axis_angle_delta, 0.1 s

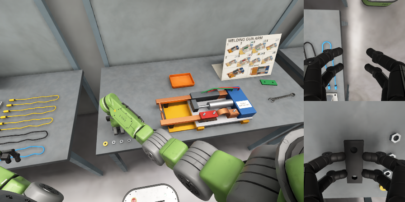R 503 120 11, -1 -1 -100, -100 -1 1, 27, tips 19 -21 130, 18 21 129, -18 21 129, -18 -21 129. L 303 536 182, 0 0 -100, -100 0 0, 45, tips 18 31 147, 18 -30 147, -18 -30 147, -18 30 147. Base. Head -9 54. Camera 106 -7 807, 57 -9 -81, -15 -99 0

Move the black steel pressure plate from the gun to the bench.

right position: 0.2 0.6 -1.9; rotation: 0.84 -0.53 -0.12 1.0; gripper: 1.2; thumb: 0.0 0.9 -0.5; index: 0.0 -1.4 -0.6; middle: 0.0 -1.4 -0.6; ring: 0.0 1.5 -0.7
left position: 0.0 -0.1 0.0; gripper: 4.5; thumb: 0.0 0.0 0.0; index: 0.0 0.0 0.0; middle: 0.0 0.0 0.0; ring: 0.0 0.0 0.0
base: 0.0 0.0 0.0
